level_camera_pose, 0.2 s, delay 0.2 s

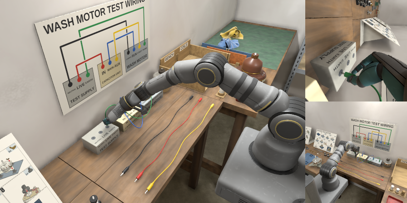R -200 650 733, -57 71 41, -57 2 -82, 1, tips 15 30 105, 13 50 106, 6 37 56. Base. Camera 742, 0 60 80, 100 0 0
R450662433443571541443502418001t500500500i500500500m500500500 B500500500

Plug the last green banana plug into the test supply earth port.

R450662433443571541443502418006t500497500i500503500
